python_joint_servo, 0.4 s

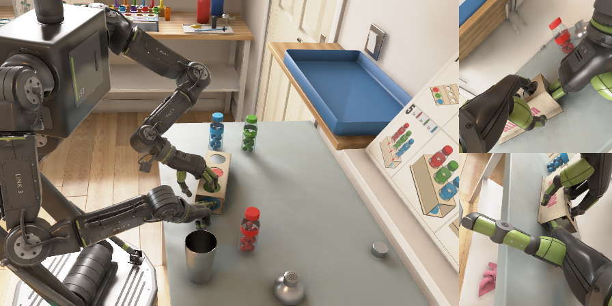R joints 11 29 -31 106 45 -61 -50, 422 -114 736, 29 -7 -96, 23 97 0, 96, tips 123 4 33, 28 153 82, 4 162 89, -10 38 59, -28 36 54. L joints 61 15 -108 114 1 -102 111, 404 0 802, 32 3 -95, -94 -8 -32, 52, tips 15 -13 124, 23 -81 126, 6 -80 125, -10 -40 67, -21 -39 60. Torso joints 415. Base. Camera 580 -934 1610, -9 82 -57, 98 17 9
right.servo_j([0.194, 0.506, -0.546, 1.846, 0.791, -1.069, -0.869])
right.gripper.move(0.096)
right.move_thumb(0.123, 0.004, 0.033)
right.move_index(0.028, 0.153, 0.082)
right.move_middle(0.004, 0.162, 0.089)
right.move_ring(-0.010, 0.038, 0.059)
right.move_little(-0.028, 0.036, 0.054)
left.servo_j([1.062, 0.258, -1.892, 1.981, 0.026, -1.774, 1.933])
left.gripper.move(0.052)
left.move_thumb(0.015, -0.013, 0.124)
left.move_index(0.023, -0.081, 0.126)
left.move_middle(0.006, -0.080, 0.125)
left.move_ring(-0.010, -0.040, 0.067)
left.move_little(-0.021, -0.039, 0.060)
torso.move(0.415)
base.move(0.000, 0.000, 0.000)

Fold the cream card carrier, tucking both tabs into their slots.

right.servo_j([0.230, 0.492, -0.580, 1.879, 0.710, -1.177, -0.805])
right.move_thumb(0.122, 0.004, 0.033)
right.move_index(0.032, 0.142, 0.097)
right.move_middle(0.005, 0.151, 0.105)
right.move_little(-0.027, 0.036, 0.054)
left.servo_j([1.100, 0.269, -1.852, 2.070, 0.069, -1.836, 1.915])
left.gripper.move(0.053)
left.move_index(0.023, -0.081, 0.125)
left.move_middle(0.006, -0.081, 0.125)
torso.move(0.416)
